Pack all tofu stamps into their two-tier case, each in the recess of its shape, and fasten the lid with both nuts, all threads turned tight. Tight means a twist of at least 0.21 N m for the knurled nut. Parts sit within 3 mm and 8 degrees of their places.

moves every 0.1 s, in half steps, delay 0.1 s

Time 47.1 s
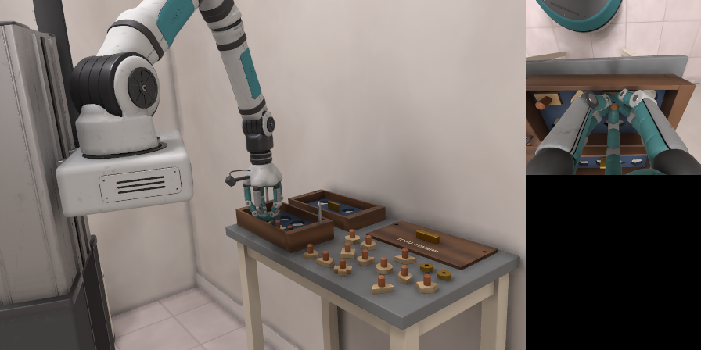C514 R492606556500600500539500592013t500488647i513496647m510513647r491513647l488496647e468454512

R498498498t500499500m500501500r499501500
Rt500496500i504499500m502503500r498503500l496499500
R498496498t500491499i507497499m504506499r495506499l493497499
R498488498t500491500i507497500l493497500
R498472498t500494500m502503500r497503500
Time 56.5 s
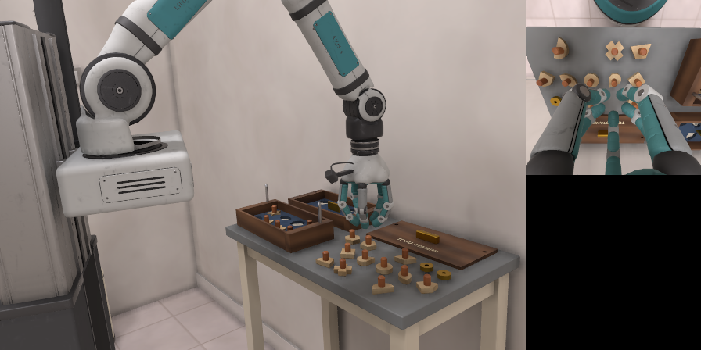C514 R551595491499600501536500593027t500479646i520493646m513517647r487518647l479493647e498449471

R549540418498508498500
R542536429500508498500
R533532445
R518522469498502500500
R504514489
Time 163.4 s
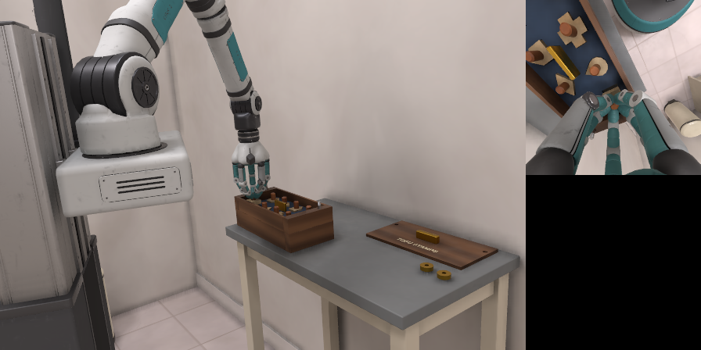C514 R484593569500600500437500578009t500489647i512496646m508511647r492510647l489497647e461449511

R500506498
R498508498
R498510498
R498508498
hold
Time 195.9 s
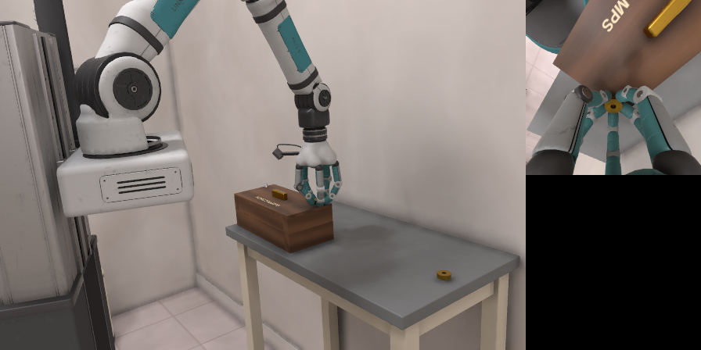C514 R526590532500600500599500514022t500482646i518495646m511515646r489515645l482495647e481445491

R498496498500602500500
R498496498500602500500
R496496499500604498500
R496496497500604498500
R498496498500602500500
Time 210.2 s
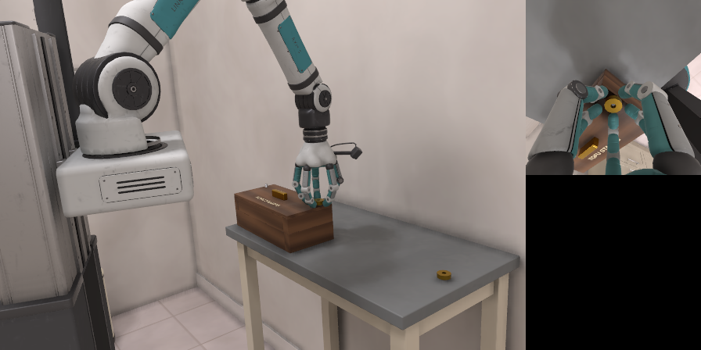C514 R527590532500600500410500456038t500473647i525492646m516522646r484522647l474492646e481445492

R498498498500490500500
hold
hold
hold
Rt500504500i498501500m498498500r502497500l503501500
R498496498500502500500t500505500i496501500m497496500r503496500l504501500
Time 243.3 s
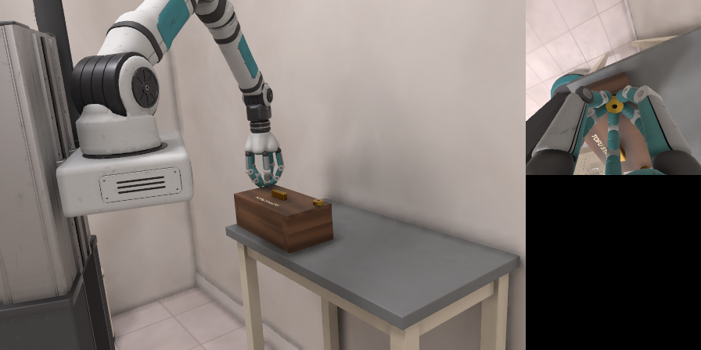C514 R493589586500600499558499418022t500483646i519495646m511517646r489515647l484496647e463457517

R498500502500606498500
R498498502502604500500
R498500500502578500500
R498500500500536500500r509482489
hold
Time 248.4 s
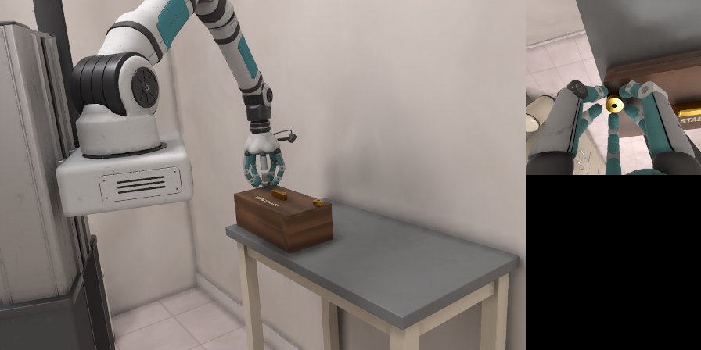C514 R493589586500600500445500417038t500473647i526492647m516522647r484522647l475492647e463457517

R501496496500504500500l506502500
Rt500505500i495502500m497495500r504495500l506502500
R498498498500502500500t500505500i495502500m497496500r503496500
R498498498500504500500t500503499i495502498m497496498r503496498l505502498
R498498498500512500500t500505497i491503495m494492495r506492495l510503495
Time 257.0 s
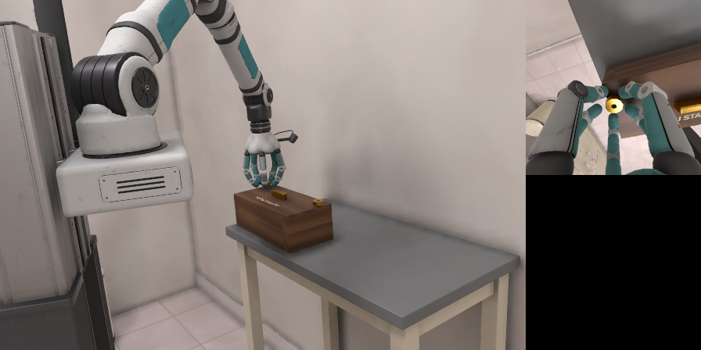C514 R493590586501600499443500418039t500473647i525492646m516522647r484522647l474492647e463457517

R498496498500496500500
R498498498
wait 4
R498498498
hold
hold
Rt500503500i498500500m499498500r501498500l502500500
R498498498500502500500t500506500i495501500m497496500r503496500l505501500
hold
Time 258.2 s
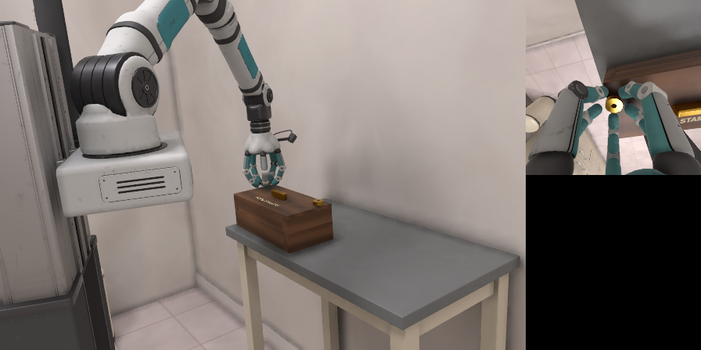C514 R493590586500600499444500417035t500475647i524492647m515521647r485521647l476492647e463457517

R498498498500502500500t500506500i495502500m497496500r503496500l505502500
R498498498500504500500i495502500m497496500r503496500l505502500
R498498498500504500500t500503498i496501498m497497498r502497498l504502498
R499498496500510500500t500506497i492503496m495493496r505493496l508503496
R497498495500520500500t500509495i488504493m493490493r507490493l510503493
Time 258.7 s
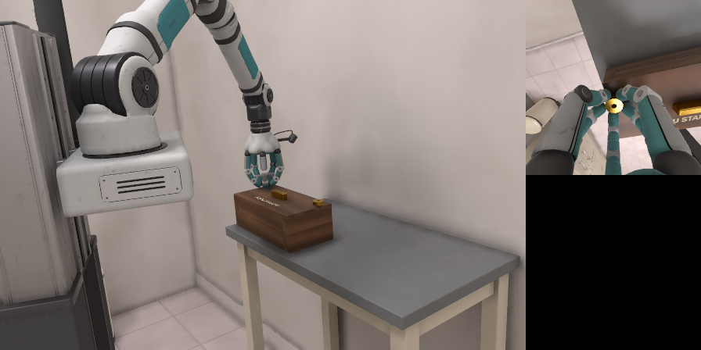C514 R493590586500600499440499420024t500480646i519493646m512516646r488516646l482494646e463458517

R496498497500544500500t500507497i492504495m495493496r505493496l507502496
R498496498502566498500t500507496i491504495r505493496l507502496
R498496498502586498500t500508496i490505494m494493495r505492495l508502496
R496496497500598500500t500510495i488506493m492491494r507490494l511502494
R496496497500604500500
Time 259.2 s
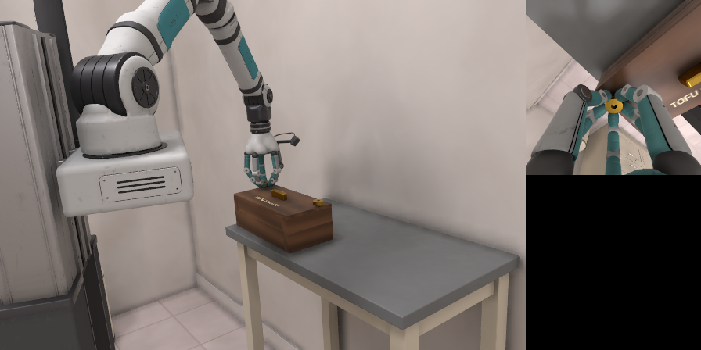C514 R493590586500600499404500473022t500481646i518493646m512515645r489515645l483495645e463457517

R496496497500606500500
R496496497500606500500m493491494
R496496497500606500500
R496496497500606498500
R496496497500606498500
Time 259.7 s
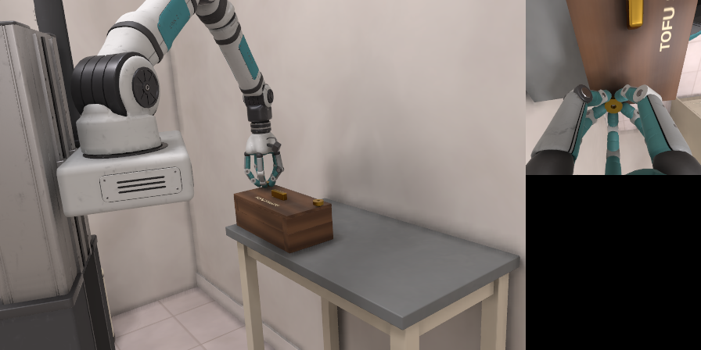C514 R493590586501600499425501566022t500481646i518493645m511515645r488515645l483494645e463457517

R496496497500606500500
R496496497500606500500
R496496497500606500500
R496496499502606498500
R496496499502606498500
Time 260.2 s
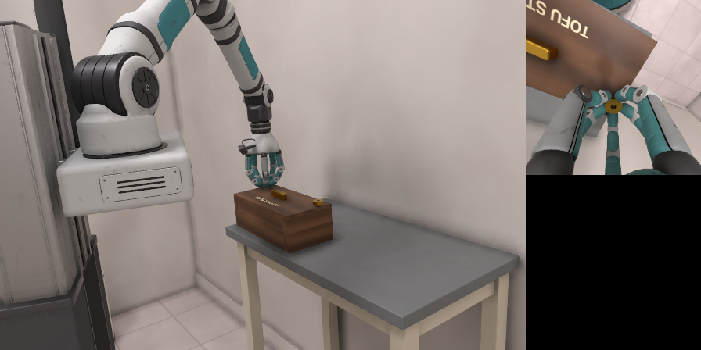C514 R493590586501600499515501599022t500481646i518493645m511515645r488515645l482494645e463457517

R496496499500606500500
R496496499500606500500i490507494m494491495l512501494
R496496499500604500500
R496496499502604498500
R498496500502606498500
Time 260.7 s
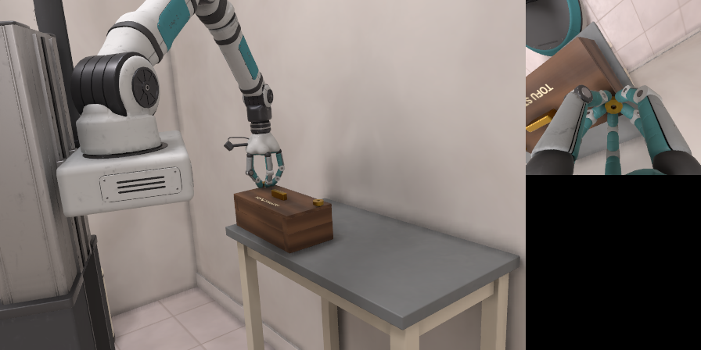C514 R493590586500600499591500542022t500482646i518494645m511516645r488516646l483494645e463458517

R498496500500606500500
R498496500500606500500
R498496500502606498500i489505494m494489494r509490493
R498496500502606498500
R498496498500606500500
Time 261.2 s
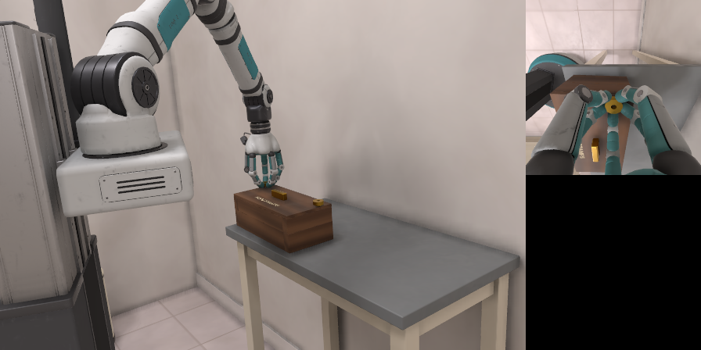C514 R493590586500600499585499447022t500482646i518494645m511516646r488516646l483494645e463458517

R498496500500606500500
R498496500500606498500
R498496498500606498500
R498496498502604498500
R498496498502574500500
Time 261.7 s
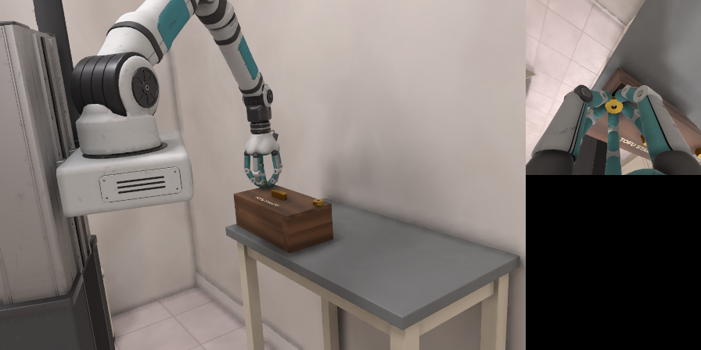C514 R493590586500600499502499400022t500482646i518494646m512516646r489516645l483495645e463458517

R498496498500532500500
Rt500507496i491505495m495493495r505492495l507500497
Rt500506497i493505496m496494496r504493496l506499498
Rt500505497r504494496
Rt500503499i497502499m498497499r502497499l503500499
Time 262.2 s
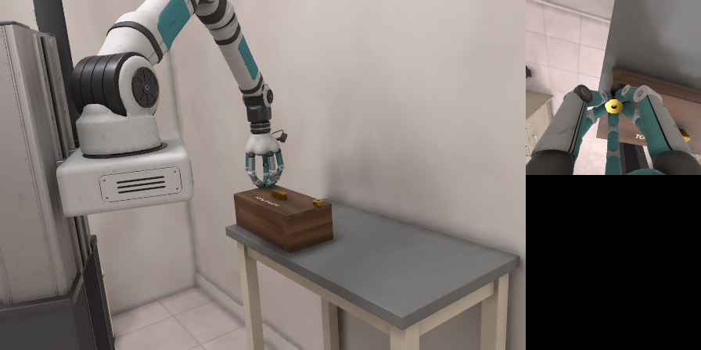C514 R493590586500600499488499401023t500481646i518494646m512516645r488516646l483494645e463458518

R498496498500502500500t500501500i499500500m500499500r501500500l500500499
R498496498500506500500t500499500i501500500m501500500r500501500
R498498498500506500500m500500499l499500499
R498498498500506500500t500499499i501500499m500501499r499501499
R498498498500506500500t500498500i502500500m501502500r499501500l498499500
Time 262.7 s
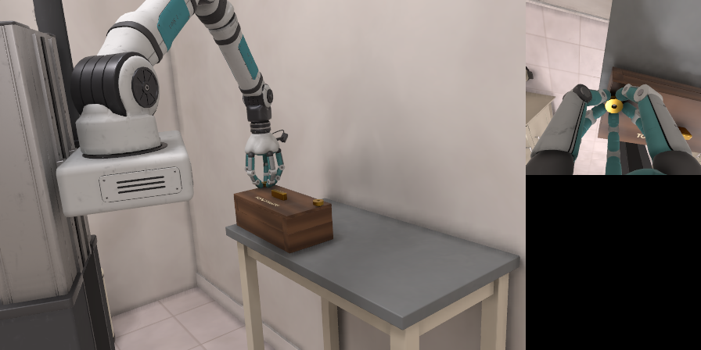C514 R493590586500600499484499401026t500479646i520493646m513517646r488517646l481494645e463458518

R498498498500506500500t500495500i505499500m503505500r497504500l495498501
Rt500494500i506499500l494498501
R498498498500472500500i504499500l495498501
R498498498500428500500m501502501r498502501l497499501
R498496498500400500500t500499501l498499501
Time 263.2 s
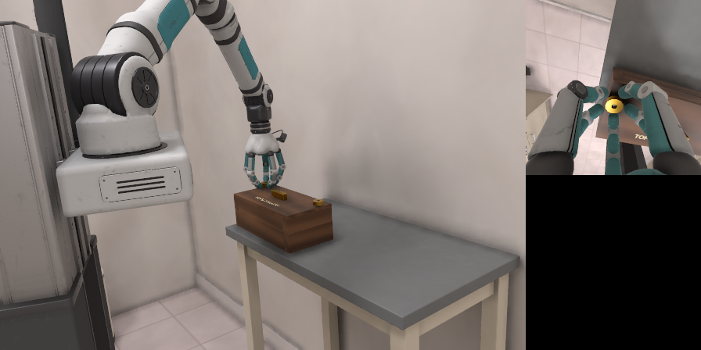C514 R493590586500600499506499400037t500473646i525492646m516522646r485521646l475492646e463458518

R498496498502394500500
R498498498500394502500
R499498496500394502500
R498498498500394500500i501500501
R500498498500396500500
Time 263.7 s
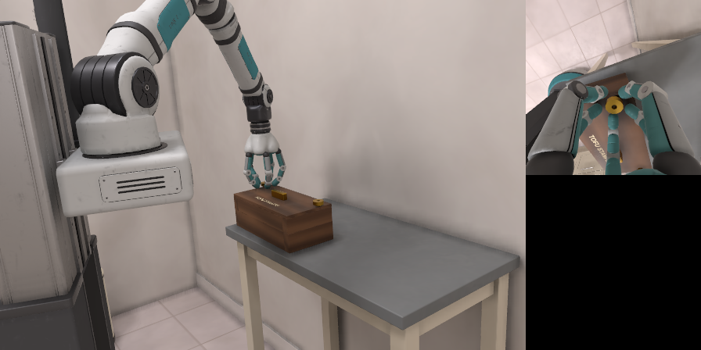C514 R493590586500600499587499451039t500473647i525492646m516522647r484522647l475492646e463457517

R498498498500396500500
R498498498500394502500
R498496498500394502500
R498498498500394500500
R498498498500394500500
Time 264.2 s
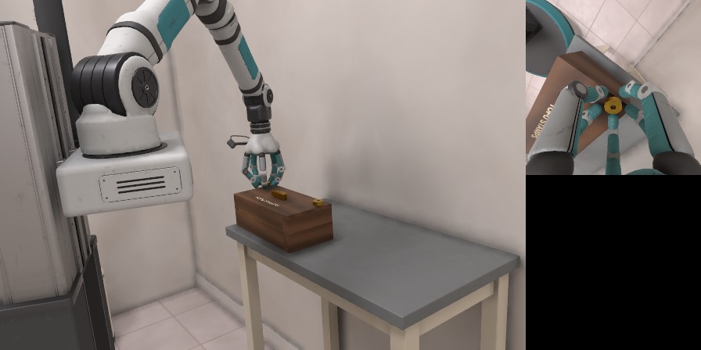C514 R493590586500600499589500547039t500473647i526492647m516522647r484522647l475492646e463458517

R498498498500394500500
R500498498500394502500
R498496498500394502500
R498496498500396500500
R498498498500396500500
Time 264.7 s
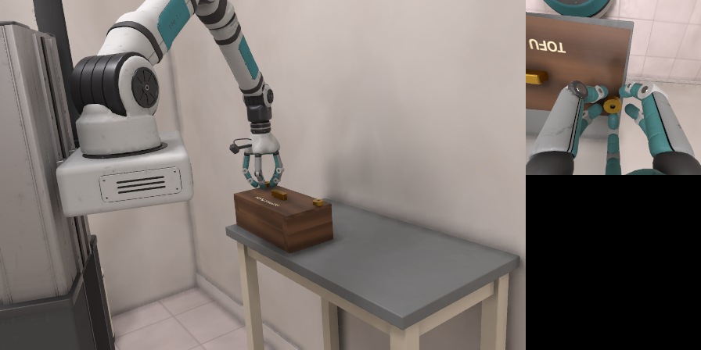C514 R493590586500600499509501600039t500473647i526492647m516522647r484522647l475492646e463457517

R498498498500394500500
R498498498500394500500
R498498498500394500500
R498498498500394500500
R498498498500394500500
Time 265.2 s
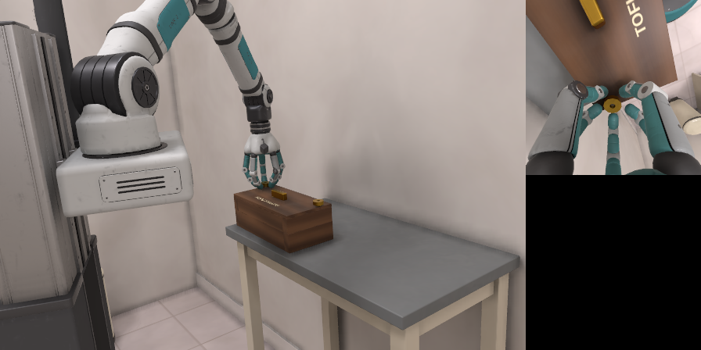C514 R493590586500600499421501562039t500473647i526492647m516522647r484522647l475492646e463458517

R498498498500394500500
R498498498500394500500
R498496498500396500500
R498496498500396500500
R498498498500394500500
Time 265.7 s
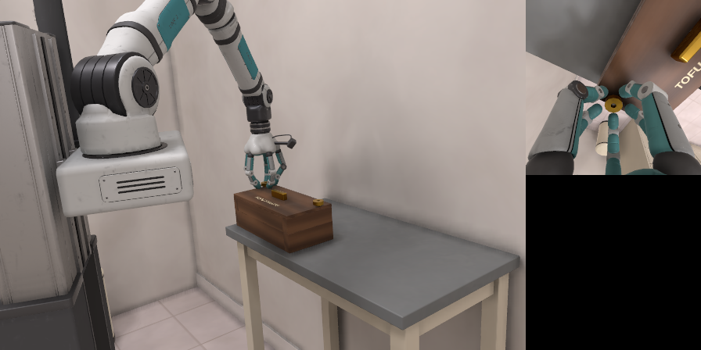C514 R493590586500600500405500468039t500473647i526492647m516522647r484522647l475492646e463457517

R499498496500394500500
R499498496500408500500
R500498498500444500500
R500498498500476500500
hold
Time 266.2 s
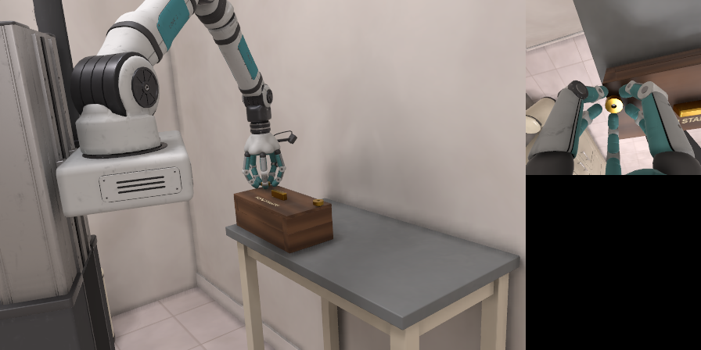C514 R493590586501600500445500416039t500473647i526492647m516522647r484522647l475492646e463458517

hold
R496496497500502500500t500502500i498500500m499499500r501499500l501500500
Rt500505500i495502500m497496500r503496500l504501500
R498496498500502500500t500506500i494502500
R498498498500504500500t500506500i494502500m497496500r503496500l504502500
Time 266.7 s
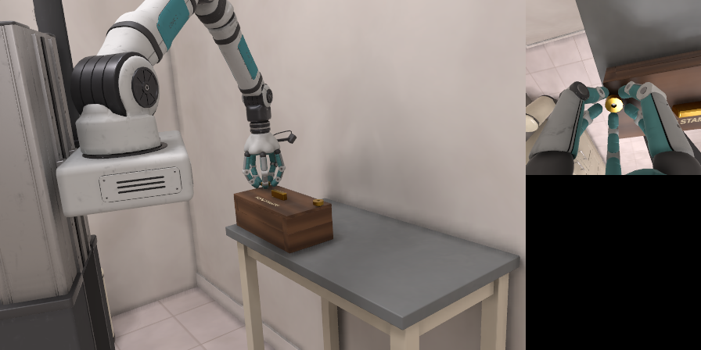C514 R493590586500600499445500417032t500477647i523493647m514520647r486519647l477492647e463457517

Rt500505500i495502500m497496500r503496500l504502500
R498498498500504500500m497496500l504502500
R498498498500510500500t500504498i494502497m497496498r503496498l504501498
R498498498500522500500t500507496i490503494m495493495r505493495l507502496
R498498498500544500500i490503494l507502496
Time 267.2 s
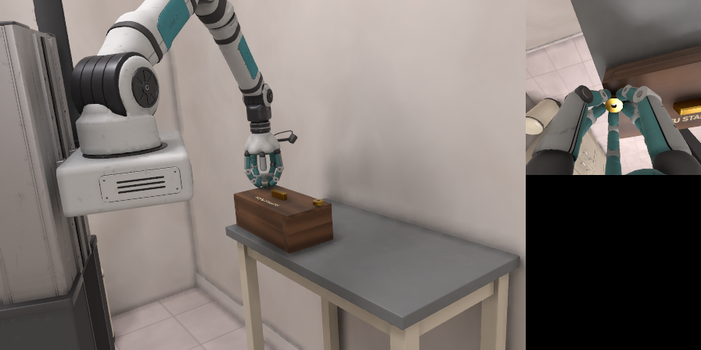C514 R493590586500600499437500423023t500480647i519494647m512517647r489515646l482494646e463458517

R498496498500566500500t500505497i493502496m497495497r502497497l503501498
R498496498500584498500t500506496i491503495m496493496r503495497l505502497
R496496497500596498500t500508496i490503494m495492495r504494496l506502496
R496496497502602498500t500509495i488504493m494491494r505492495l508502495
R498496498502604500500t500510495i487505493m493490494r506491495l509503495
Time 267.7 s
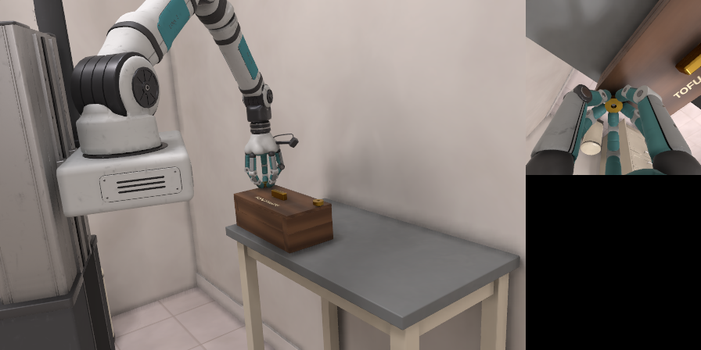C514 R493590586501600500400501491022t500480646i519494646m511516645r489515645l482494645e463457517

R496494497500604500500t500511495i486505493r506491495l510503495
R496494497500602500500
R496496497500602500500
R498496498500604500500m495489494l510504495
R498496498500604498500
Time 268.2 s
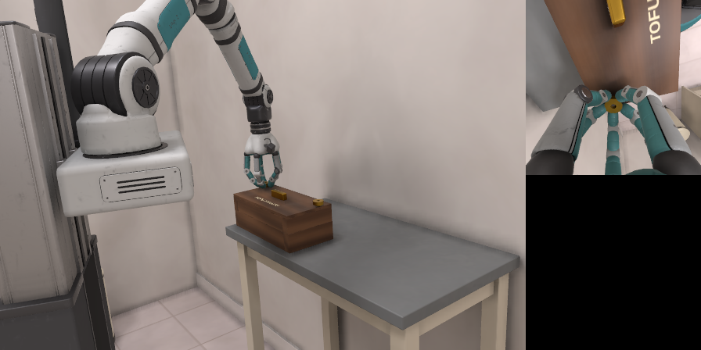C514 R493590586500600499436501577022t500481646i518494646m510516645r489514645l482494645e464458518

R496496497500604498500
R496496497500604500500
R496496497502602500500
R496496497502602498500
R496496497500604500500
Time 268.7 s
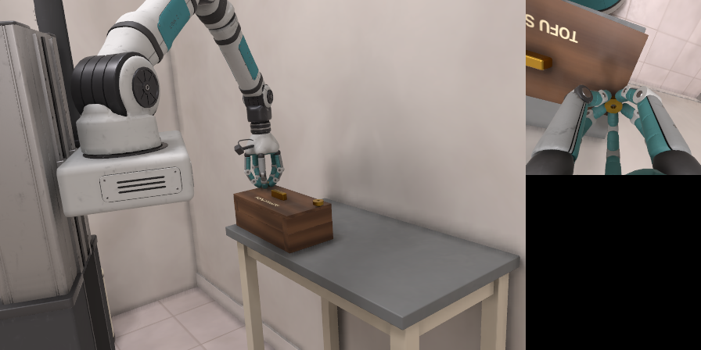C514 R493590586501600500527500596022t500481646i518494646m511516646r489515645l482494645e463457517

R496496499500604500500
R498496500500604500500
R498496500502602498500
R498496500502602498500
R498496500500604500500
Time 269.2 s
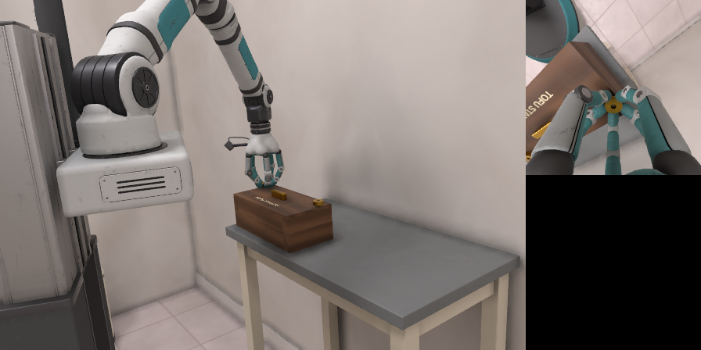C514 R493590586501600499595500532022t500481646i518495646m511516646r489515646l482495645e463458517

R498496500500604500500t500510494i487503492m496488493
R498496500500604498500
R498496500502604498500
R498496500502602498500
R498496500500602498500
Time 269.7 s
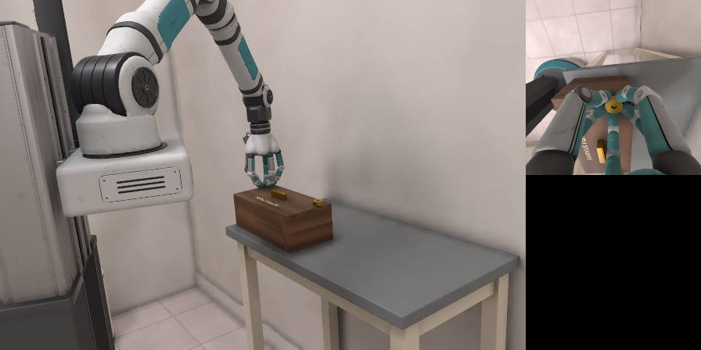C514 R493590586500600499580499440022t500481646i518494646m512516645r489515646l483495645e463458518

R498496500500604498500
R500496500502604498500
R500496498502604498500
R500494498500596500500
R498496498500560500500
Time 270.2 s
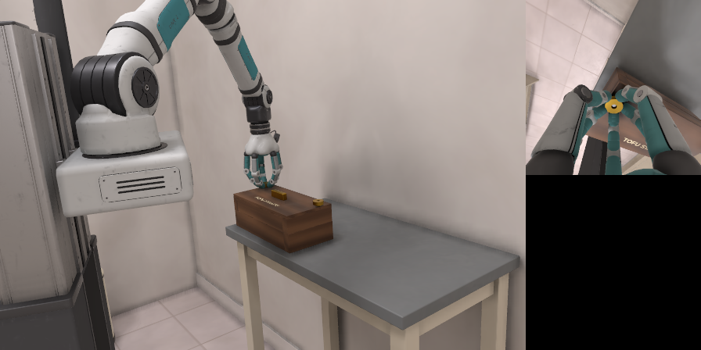C514 R493590586500600499497499400022t500481646i518494646m512516645r490515645l483495645e464458518

R498496498
Rt500508496i488503494m496490495r504492495l507501496
Rt500507497i490503496m497492497r502494497l505501498
hold
Ri490503495m497492496
R500496498l505501497
R500494498
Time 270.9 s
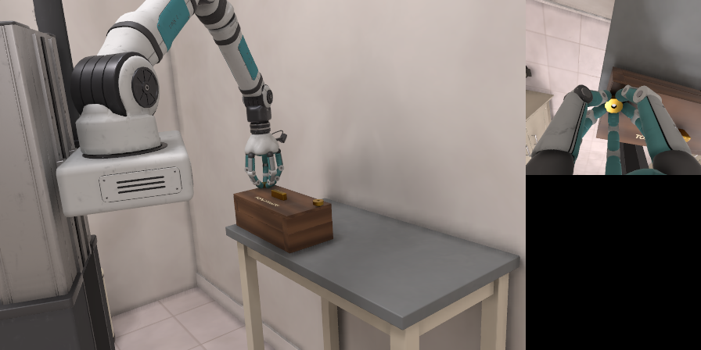C514 R493590586500600499488499401023t500481646i518494646m512516646r489515646l482495645e464458518

hold
hold
R498494498500504500500t500506497i493502496m497494497r502495497l504501498
R498494498500506500500t500502499i498501499m499498499r501498499l501500499
R499494496500506500500t500499500i501500500m501500500r500501500l499500500
R499494496500506498500m501500500
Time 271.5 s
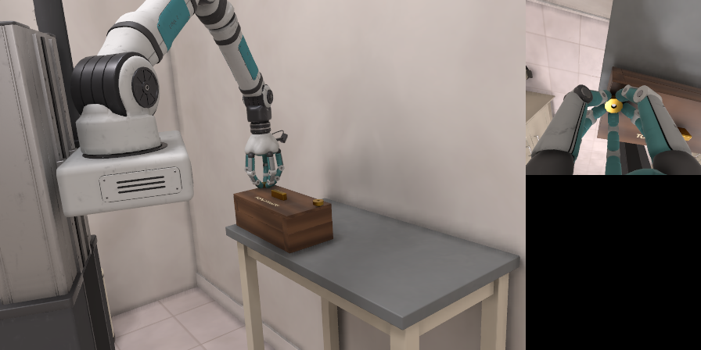C514 R493590586500600499485499401024t500480647i519494647m512517646r489516646l481494645e463458517

R498496498500506498500t500499500m501501500r499501500l499500500
R498498498500504500500i501500500l499500500
R498498498500504500500t500497500i503499500m502503500r498502500l497499500
R499498496500498500500t500494499i506498500m503504500r497504500l495498500
R498498498500460500500t500494500i505498500r497504501l495498501
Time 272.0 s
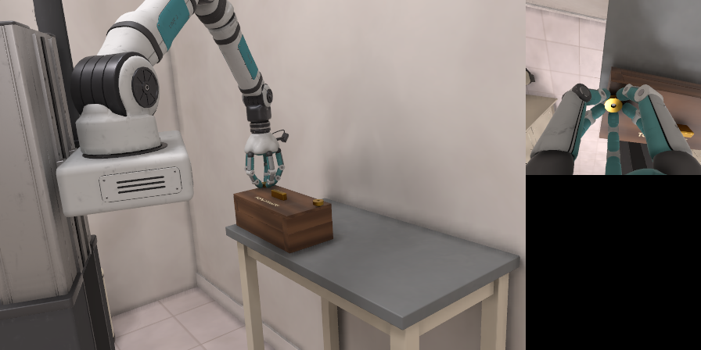C514 R493590586501600499482499402031t500476647i522493647m514519646r487518646l478493645e463457517

R498498498500418500500r497504501
R498498498500400502500t500499500
R498498498500396502500l499499501
R498498498500396500500
R498498498500396500500
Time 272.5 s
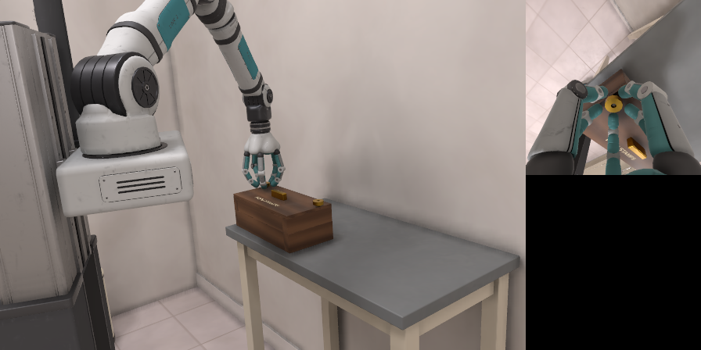C514 R493590586501600499565499424038t500473646i526492647m516522646r484522647l475492647e463457517

R498496498500396502500
R498496498500396502500
R498498498500396500500
R498498498500396500500
R498498498500396502500
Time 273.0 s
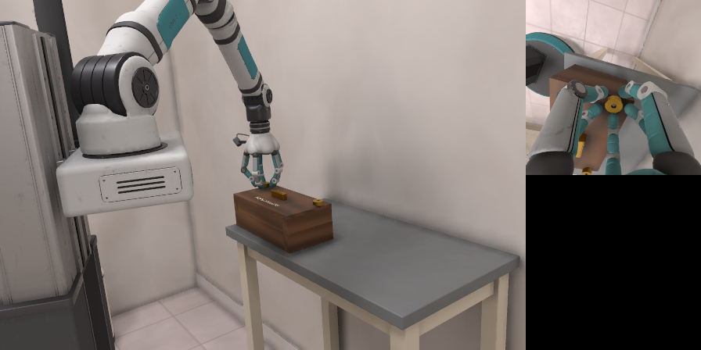C514 R493590586501600499599499511038t500473646i526492647m516522646r484522647l474491647e463457517

R500498498500396502500
R500498498500396500500
R498496498500396500500
R496496497500396500500
R498498498500396502500
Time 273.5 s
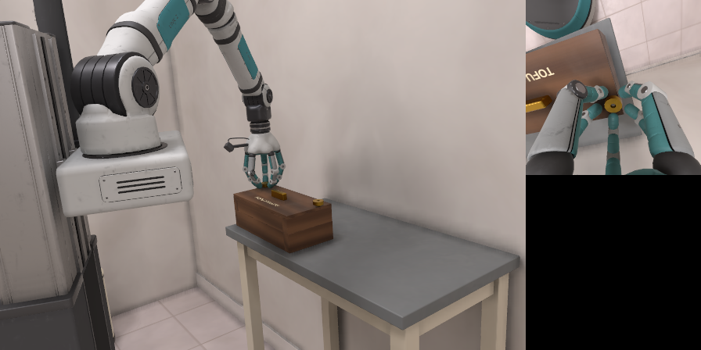C514 R493590586501600500546500589038t500473646i526492647m516522646r484522647l474491647e463457517

R498498498500396502500
R498498498500396500500
R498498498500396500500
R498498498500396500500
R498498498500396500500
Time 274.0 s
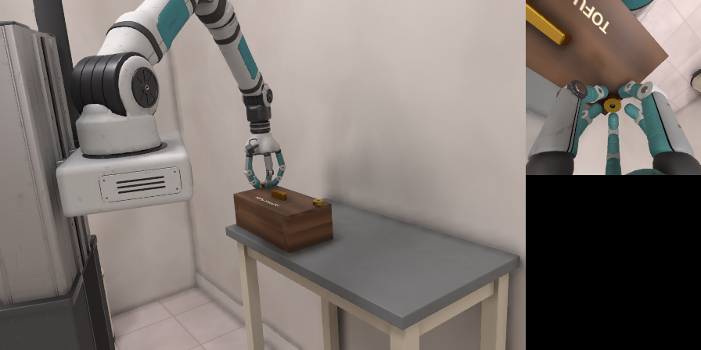C514 R493590586500600499452501588038t500473646i526492647m516522646r484522647l474491647e463457517

R499498496500396500500
R498496498500396500500
R498496498500396500500
R498498498500396500500
R498498498500396500500
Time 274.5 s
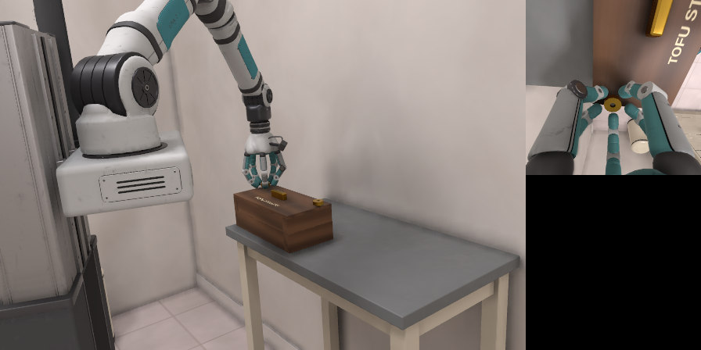C514 R493590586500600500400500509038t500473646i526492647m516522646r484522647l474491647e463457517

R498498498500398500500
R498498498500424500500
R498498498500460500500
R500498498500484500500
hold
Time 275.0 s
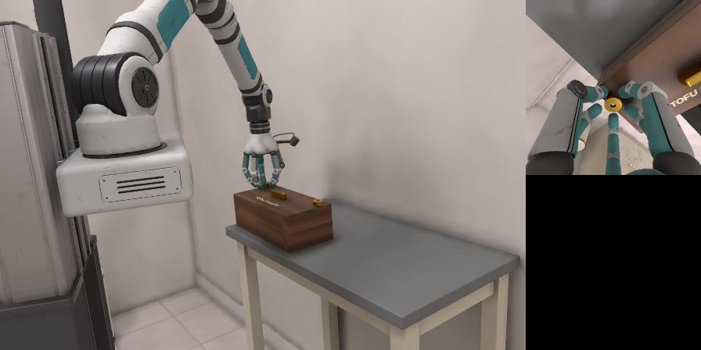C514 R493590586500600499412500453038t500473646i526492647m516522646r484522647l474491647e463457517

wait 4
R496498497
hold
R498498498
hold
hold
Rt500502500i498501500m499499500r502498500l503501500
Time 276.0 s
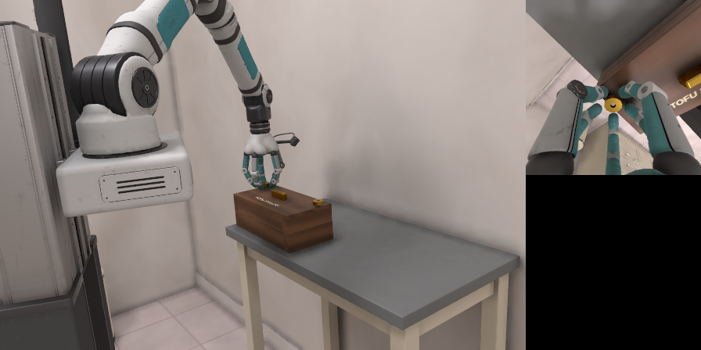C514 R493590586500600499412500453038t500473646i526492647m516522646r484522647l474491647e463457517

Rt500504500i495502500m497497500r503496500l505502500
R498496498500502500500r503496500l505502500
Rt500504500i495502500m497497500r503495500l505502500
Rt500504500i496501500m498496500r503496500l504501500
R498498498500502500500t500502500i499500499m499498500r501499499l501500499
Rt500505498i492503496m496494497r505493496l508503496
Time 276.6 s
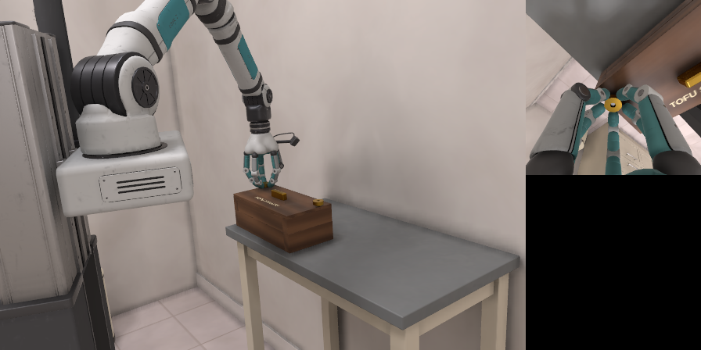C514 R493590586500600499411500454027t500478647i520494647m513518646r488516647l481494647e463457517

R498498498500508500500t500510494i485505491m492488492r509487491l515505491
R498498498500542500500t500513493i481506489m489485490r511484489l519506489
R498498498500580500500t500513493i481506489m490486490r511484489l519506489
R498496498500598498500t500514492i479508487m489485489r511482487l521506487
R498496498500602498500t500516491i477509485m488483487r512480485l524506485
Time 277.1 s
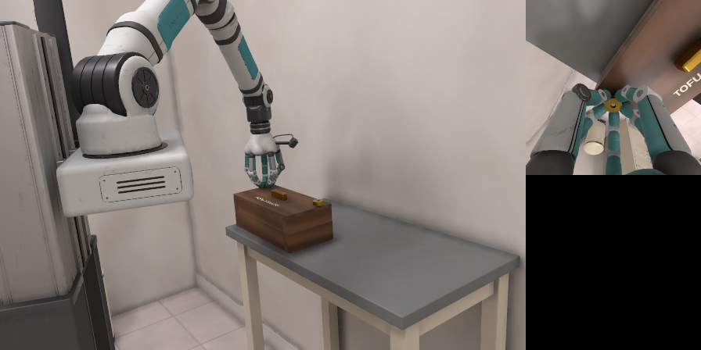C514 R493590586500600499400500493021t500480645i518493645m511514645r490515645l482495645e463458517

R499496496502602498500t500518489i475510483m486481485r513477483l526507482
R499496496502602500500
R499496496500600500500
R498496498500600500500i476510483l527507482
R498496498500602500500
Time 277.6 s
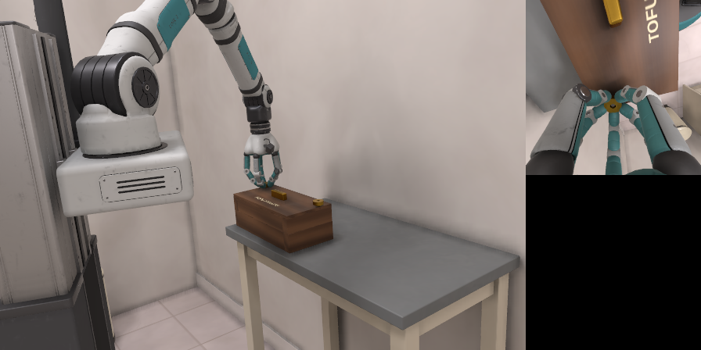C514 R493590586500600500437501577020t500481645i517494645m510514644r490515645l482495645e463457517

R499496496500602500500
R499496496500602500500
R497496495500602500500
R497496495500600500500
R497496495500600500500t500517490i476510483r512476483l527506482
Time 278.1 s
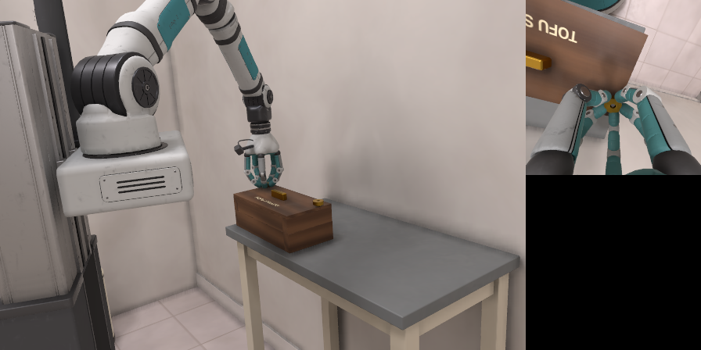C514 R493590586500600500527500596021t500481645i517494645m510514644r490515645l482495645e463457517

R497496495500602498500
R497496495500602498500
R497496495500600500500
R497496495500600500500
R497496495500592500500
